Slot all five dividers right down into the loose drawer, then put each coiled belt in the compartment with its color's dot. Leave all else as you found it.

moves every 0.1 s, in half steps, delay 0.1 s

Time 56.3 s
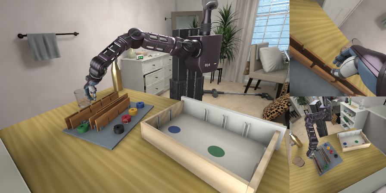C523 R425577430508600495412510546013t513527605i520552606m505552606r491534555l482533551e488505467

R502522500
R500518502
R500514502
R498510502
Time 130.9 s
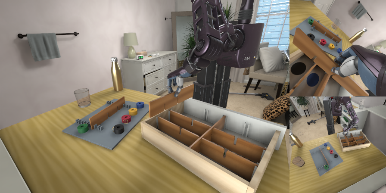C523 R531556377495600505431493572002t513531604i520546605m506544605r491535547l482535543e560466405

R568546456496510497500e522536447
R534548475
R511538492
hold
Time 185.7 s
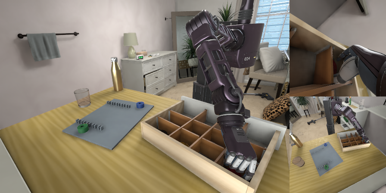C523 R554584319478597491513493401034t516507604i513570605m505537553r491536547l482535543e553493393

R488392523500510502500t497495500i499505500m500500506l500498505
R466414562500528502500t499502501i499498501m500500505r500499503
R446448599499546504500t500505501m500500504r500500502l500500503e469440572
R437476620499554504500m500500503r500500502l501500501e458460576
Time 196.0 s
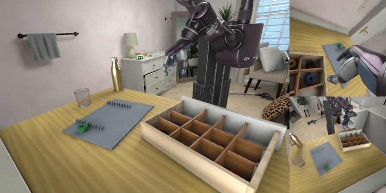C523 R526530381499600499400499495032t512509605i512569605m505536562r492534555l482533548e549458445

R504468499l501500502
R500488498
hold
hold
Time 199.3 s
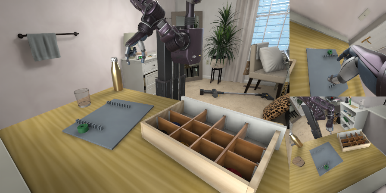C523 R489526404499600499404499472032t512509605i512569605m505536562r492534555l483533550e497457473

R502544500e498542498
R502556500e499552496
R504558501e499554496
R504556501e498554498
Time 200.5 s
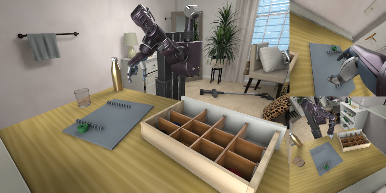C523 R489545404499600499404499472032t512509605i512569605m505536562r492534555l483533550e497477473

hold
R498502500502496500500t500495500i500506500
R490504498502490500500
R475508494506478503500
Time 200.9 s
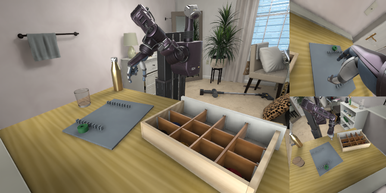C523 R489545404499600500404499471035t512507605i512572606m505536562r492534555l483533550e497477473

R455512489510462504500
R440516485513448506500e447548518
R430520481513440508500e440560521
R424522480512436512500e436574522
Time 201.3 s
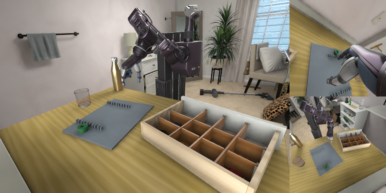C523 R479548401496600506415500447040t512504605i512575605m505536562r492534555l483533550e488485476

R422524480512434514500e446570520
R424522480512434516500
R424524480510434516500
R426522482507434517500
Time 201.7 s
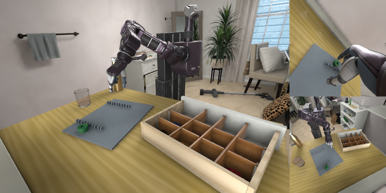C523 R464553398485598510445500417040t512504605i512575605m505536562r492534555l483533550e480496480

R424522482507434517500
R424522482505432519500
R424522482503432521500
R424524484501432520500
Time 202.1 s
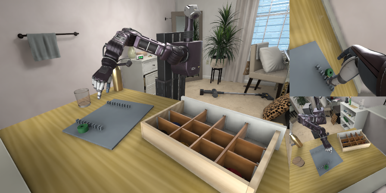C523 R449557394471596504485500401040t512504605i512575605m505536562r492534555l483533550e474507481

R423524486499434520500
R422532484497434520500
R422550484497434520500
R435572486495442517500
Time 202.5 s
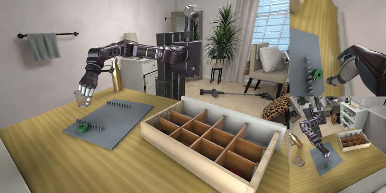C523 R433562390462592488527499404040t512504605i512575605m505536562r492534555l483533550e471526475

R457594491496458514500
R478596497496478510500
R494578501
R502548500502498502500
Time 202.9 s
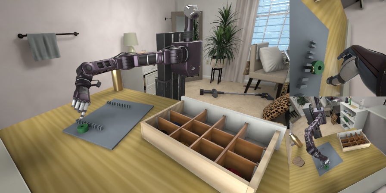C523 R425579388460588476550499413040t512504605i512575605m505536562r492534555l483533550e472539468

R504522501
hold
hold
hold
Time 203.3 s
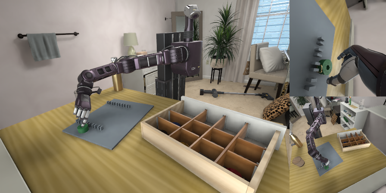C523 R425584388460588476550500414040t512504605i512575605m505536562r492534555l483533550e473540467

hold
R504510501
R504524501
R504532501
R504530501t500504500i500496500
R504520503
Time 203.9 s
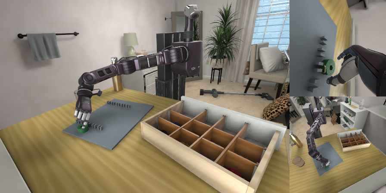C523 R425588388460588476550500414040t512504605i512575605m505536562r492534555l483533550e473543466

R504512503i500496500
Rt500503500i500496500
Rt500503500i500496500
Rt500503500i500495500
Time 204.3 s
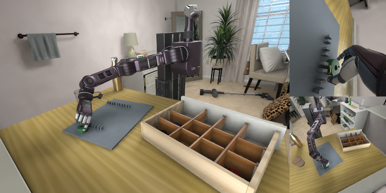C523 R425591388460588476550500414033t512508605i512569605m505536562r492534555l483533550e473544466

Rt500503500i500495500
Rt500504500i500495500
Rt500499500i500499500
Rt501505499i501495499m500500499l500500499
Rt501510499i501490498m500500497r500500498l500500498
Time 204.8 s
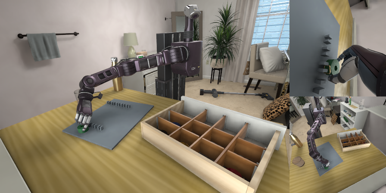C523 R425591388460588476550500414029t512509605i512566606m505536562r492534555l483533550e473544466

Rt501515498i501487497
R504488501i501488498m500500497r500500497l500500498
R506472501t501515498i502487498m500500497l500500498
R506444501r500500498
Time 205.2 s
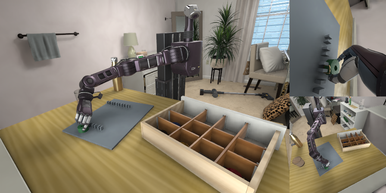C523 R425590388460588476550500414027t513511604i512564605m505537559r492534553l482533548e473543467

R504412501m500500497r500500498l500500498
R504382501t500514498r500500498
R504364501
R504362501i501486497m500500498r499500498l500501498
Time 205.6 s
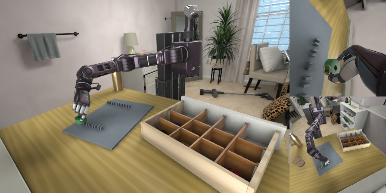C523 R425573388460588477551500414027t513512604i513564605m505537556r492534550l482533546e472533468

R504368499e514432474
R506390499e517440470
R504418499t501514498i501486498m500501498r500501498l500501499e518454472
R504452501e514476478
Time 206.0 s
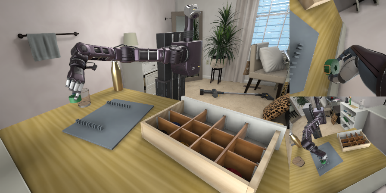C523 R425550389460588477550500414027t512511604i513564605m505537554r491534549l482534544e474522463

R502478500e508490485
Re505498493
R504498501
hold
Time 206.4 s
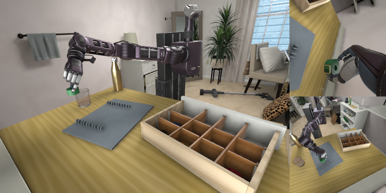C523 R425545388460588476551500414027t512512604i513564605m505538553r492535547l482535543e475520462

hold
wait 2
R506500501
hold
hold
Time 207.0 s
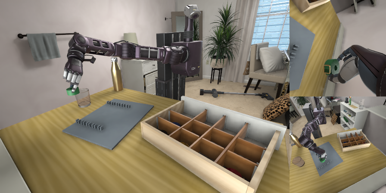C523 R425546388460588477550500414027t512512604i513564605m505538553r492535547l482535543e475520462

hold
B502501504
B507505516
B513511534
R512498498500500502500 B519516551
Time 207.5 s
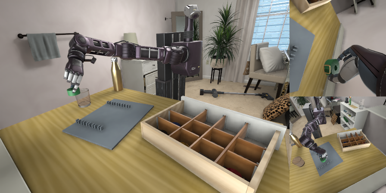C523 R430546384461589475553500415027t512512604i513564605m505538553r492535547l482535543e481520457

B523520562
B526522569
Rt502514498r500501499l500500499 B526522569
B524520564
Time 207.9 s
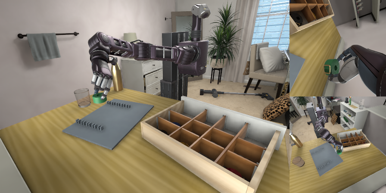C523 R470545360465588468567500426027t512512604i513564605m505538553r492535547l482535543e508521441

B520516552
B514511536
B507506518
hold
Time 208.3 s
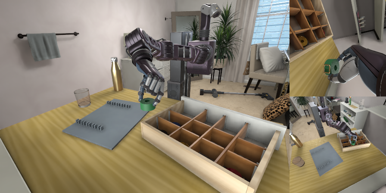C523 R504545346469588464576500435027t513512604i513564605m505538553r492535547l481535542e526521433

hold
hold
hold
hold
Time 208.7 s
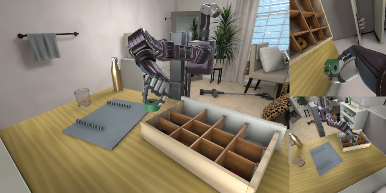C523 R503546346470588464576500435027t513512604i513564605m505538553r492535547l481535542e526521433

R506514503
R506532503
R514558502500506500500
R530572501502516498500
